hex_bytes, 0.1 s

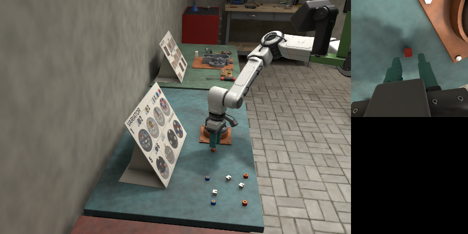R 182 752 1216, 0 100 0, 54 0 84, 31. Base. Camera 799, 0 46 89, 100 -1 0

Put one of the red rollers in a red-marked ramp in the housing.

8027FC809800800800AA8800800800
